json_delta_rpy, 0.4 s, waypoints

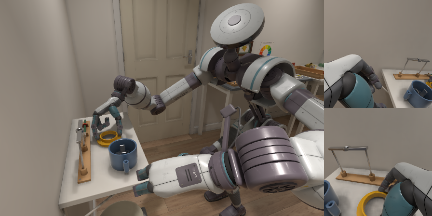R 832 59 910, 0 61 -79, 100 -1 -1, 47, tips 21 12 154, 22 105 155, 9 54 80. L 756 464 1014, 1 -70 -71, -100 -2 0, 36, tips 21 -30 154, 30 -86 155, 6 -86 155. Base. Camera 878 785 1352, -34 -84 -42, -93 38 1

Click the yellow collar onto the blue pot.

{"right": {"position": {"x": -2.7, "y": 16.4, "z": 44.8}, "rotation": {"roll": 0.4, "pitch": -0.2, "yaw": 0.0}, "grip": 0.28, "thumb": {"thumb_x": 2.1, "thumb_y": 34.5, "thumb_z": -5.3}, "index": {"index_x": 3.5, "index_y": -34.0, "index_z": -5.2}, "middle": {"middle_x": 0.0, "middle_y": 2.0, "middle_z": -1.4}}, "left": {"position": {"x": -0.2, "y": 0.2, "z": -0.1}, "rotation": {"roll": -0.4, "pitch": -0.2, "yaw": -0.2}, "thumb": {"thumb_x": -0.2, "thumb_y": -0.2, "thumb_z": -0.7}, "index": {"index_x": 0.0, "index_y": -0.2, "index_z": 0.0}, "middle": {"middle_x": 0.2, "middle_y": -0.4, "middle_z": -0.8}}, "base": {"forward": 0.8, "left": -0.4, "turn_left": 0.0}}
